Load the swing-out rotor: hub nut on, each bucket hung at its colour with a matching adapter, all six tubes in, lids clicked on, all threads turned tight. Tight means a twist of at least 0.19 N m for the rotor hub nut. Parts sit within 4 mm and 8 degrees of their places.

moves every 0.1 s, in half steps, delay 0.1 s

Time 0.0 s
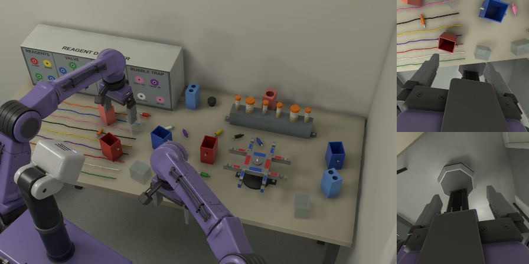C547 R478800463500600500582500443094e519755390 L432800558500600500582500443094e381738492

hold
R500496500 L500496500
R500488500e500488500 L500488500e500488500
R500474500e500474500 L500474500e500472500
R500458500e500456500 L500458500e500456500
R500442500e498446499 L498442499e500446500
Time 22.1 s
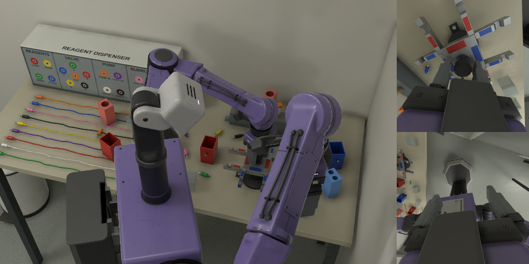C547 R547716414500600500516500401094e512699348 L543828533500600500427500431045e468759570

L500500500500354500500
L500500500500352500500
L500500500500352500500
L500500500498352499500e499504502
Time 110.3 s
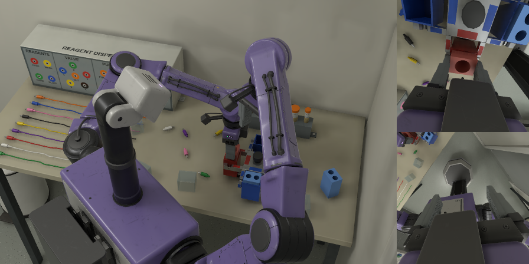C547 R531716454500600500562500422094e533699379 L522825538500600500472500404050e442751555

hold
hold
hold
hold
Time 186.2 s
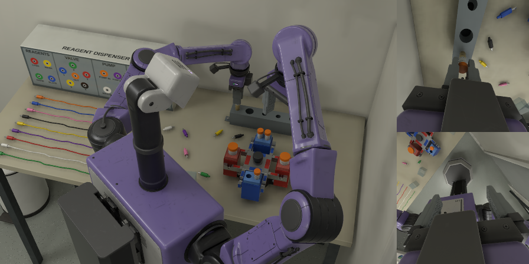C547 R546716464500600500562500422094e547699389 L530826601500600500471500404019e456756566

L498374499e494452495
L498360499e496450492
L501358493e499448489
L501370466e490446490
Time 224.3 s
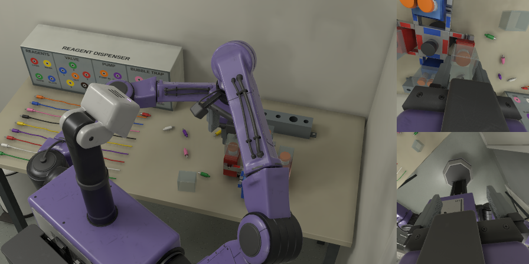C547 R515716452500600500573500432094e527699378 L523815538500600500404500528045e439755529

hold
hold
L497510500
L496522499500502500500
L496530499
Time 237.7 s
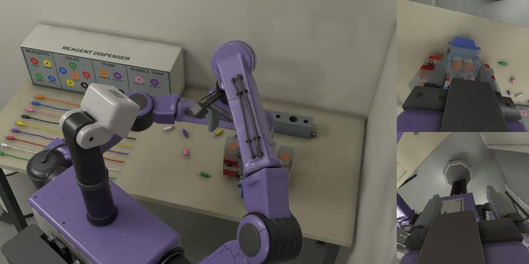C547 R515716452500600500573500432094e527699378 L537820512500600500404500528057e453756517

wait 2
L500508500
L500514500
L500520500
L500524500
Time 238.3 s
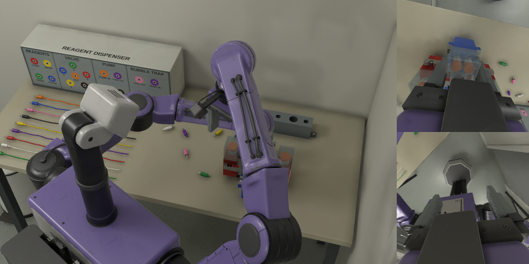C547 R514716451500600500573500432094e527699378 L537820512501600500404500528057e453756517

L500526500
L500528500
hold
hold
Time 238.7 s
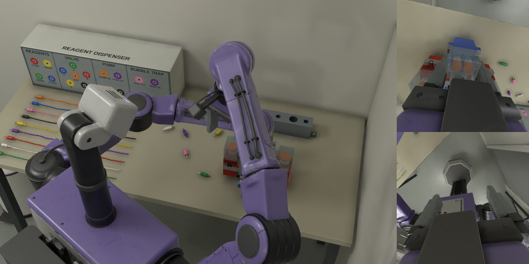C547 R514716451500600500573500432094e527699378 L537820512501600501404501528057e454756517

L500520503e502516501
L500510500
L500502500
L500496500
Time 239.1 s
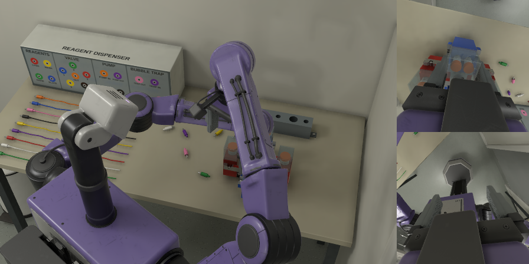C547 R514716451500600500573500432094e527699378 L537820512501600501404500528057e454757517

L500492500
L500490500
hold
hold
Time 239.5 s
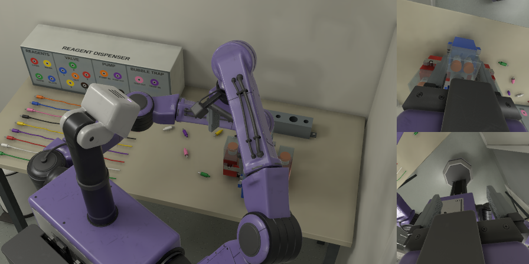C547 R515716452500600500573500432094e527699378 L537820512500600500404500528057e453757518

hold
hold
hold
L500502500
L498506499
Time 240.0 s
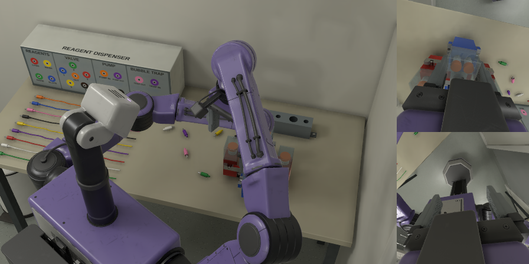C547 R515716452500600500573500432094e527699378 L537819512500600500404500528057e453756517

L498508499
L498504499500500500512
hold
hold
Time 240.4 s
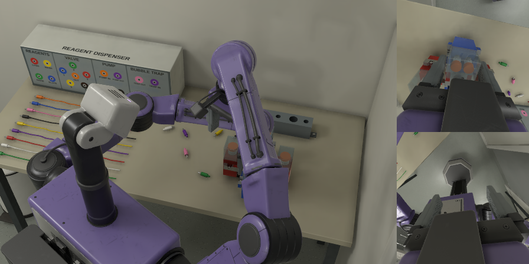C547 R515716452500600500573500432094e527699378 L537820512500600500404500528069e453757518

hold
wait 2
L496476499
L490448497
L473418492e471458521
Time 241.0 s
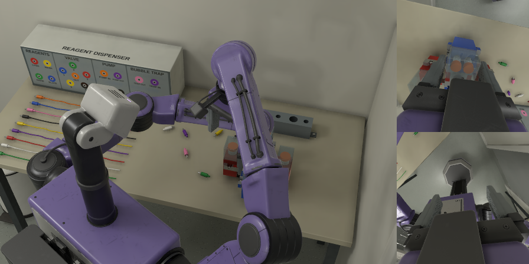C547 R515716452500600500573500432094e527699378 L537820512500600500404500528069e453756518

L454402484500500500525
L433394479
L423396476
L426410475
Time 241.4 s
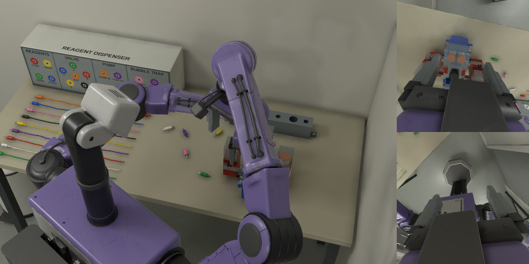C547 R515716452500600500573500432094e527699378 L531806510500600500404500528094e448749521

L438428479
L458454485
hold
hold
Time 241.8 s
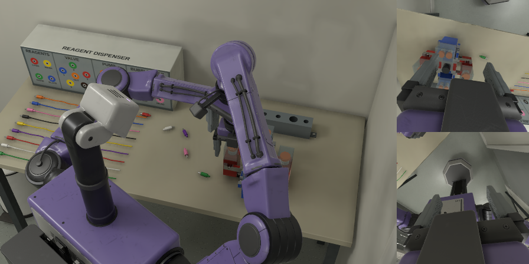C547 R515716452500600500573500432094e528699378 L521794507501600501404501528094e439740525

hold
L500498500
hold
hold
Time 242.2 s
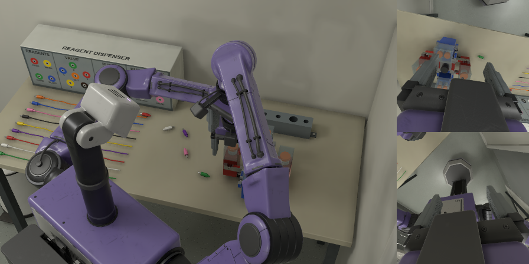C547 R515716452500600500573500432094e527699378 L520793507500600500404500528094e438739526

hold
hold
hold
hold
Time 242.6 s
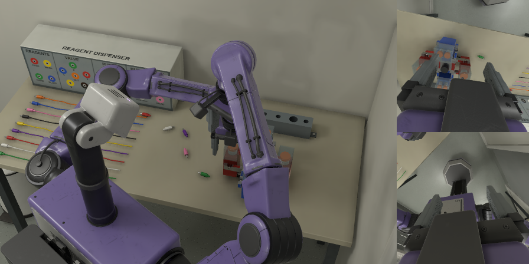C547 R515716452500600500573500432094e527699378 L520793506500600500404500528094e438739525

hold
hold
hold
hold
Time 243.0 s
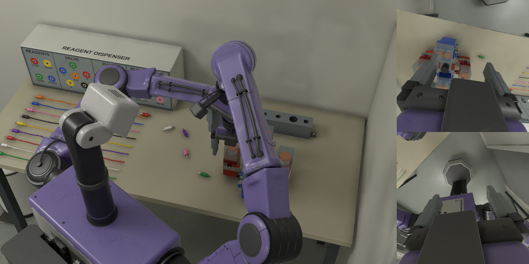C547 R515716452500600500573500432094e527699378 L520793506500600500404500528094e438739525

done
